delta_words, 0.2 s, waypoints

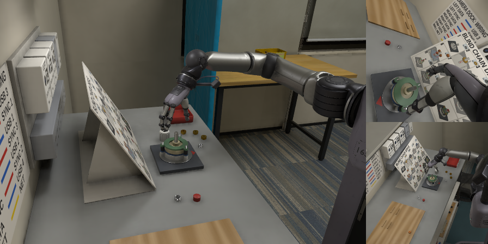R -6 415 853, 0 100 0, -69 0 -72, 81, tips 12 -11 103, 20 89 104, 6 90 105, -8 34 55. Base. Camera 546, 2 43 90, 100 -4 0

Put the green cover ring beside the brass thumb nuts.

R right 0 tipaway 0t500500500i500501500m500499500r500500500 B500500500
